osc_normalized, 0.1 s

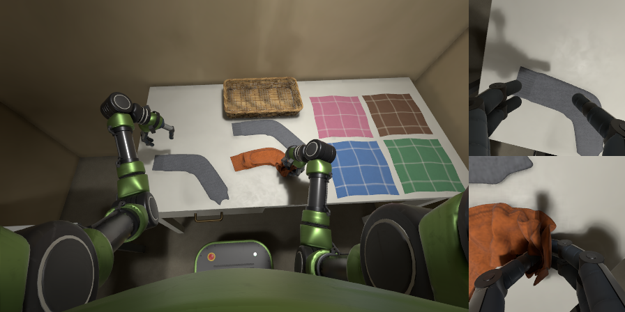R 449 -270 837, -7 -7 -100, -74 -66 10, 2, tips 0 -15 145, 12 5 147, -12 3 148. L 584 280 927, 0 0 -100, 25 -97 0, 65, tips 0 42 146, 12 -40 147, -12 -40 147. Base. Head -3 62. Camera 98 -3 1663, 47 -2 -88, -5 -100 0

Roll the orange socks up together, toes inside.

[0.015, 0.012, 0.015, -0.046, 0.059, 0.010, 1.00, 0.000, 0.000, 0.000, 0.000, 0.000, 0.000, 0.000, 0.000, 0.000, 0.000, 0.000, 0.000, 0.000, 0.000, 0.000, -0.03, 0.000, 0.000, 0.000, 0.000, 0.000, 0.000, 0.000, 0.000, 0.000, 0.000, 0.000, 0.000, 0.000, 0.000]
